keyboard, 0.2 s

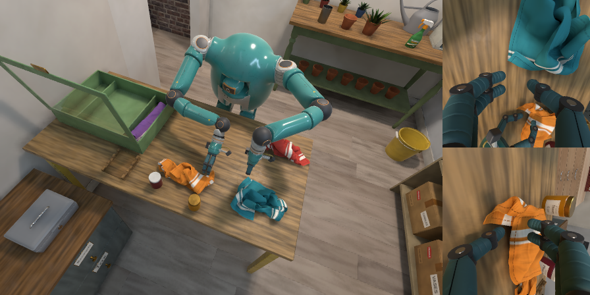R 26 976 551, -24 71 -66, -27 -70 -66, 33, tips 0 -26 146, 12 25 147, -12 25 147. L 214 886 523, 0 100 0, -35 0 -94, 32, tips 0 25 146, 12 -24 147, -12 -24 147. Base. Camera 1021, 8 81 58, 100 -9 0

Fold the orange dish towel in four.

R> a4 f8 s8 x1 L> x1
